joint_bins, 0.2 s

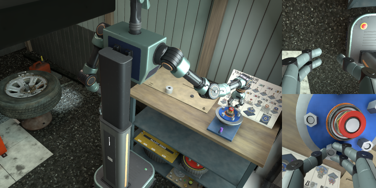R joints 32 36 54 30 -92 -141, 526 -546 976, 0 1 -100, -52 85 1, 4, tips 0 -9 143, 12 14 146, -12 9 145. L joints -32 8 72 0 -41 90, 104 330 659, -2 12 -99, -8 -99 -12, 30, tips 0 24 145, 12 -23 147, -12 -23 147. Torso joints 886. Base. Camera -889 -730 2028, 64 45 -62, 61 -79 6

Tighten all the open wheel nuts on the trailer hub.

128 128 128 128 128 128 0 128 129 127 128 127 127 128 127 127 128 128 128 128 128 128 60 128 128 128 128 128 128 128 128 128 128 128 128 128
